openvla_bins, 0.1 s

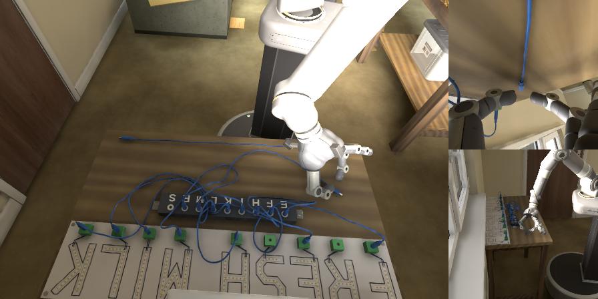R 299 94 696, 53 73 44, 67 -67 31, 23, tips 0 -24 158, 30 125 157, 0 22 160, -30 125 157. Base. Camera 645, 2 -58 -82

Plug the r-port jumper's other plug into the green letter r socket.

128 130 131 128 128 128 25 128 128 128 128 128 128 128 128 128 128 128 128 128 128 128
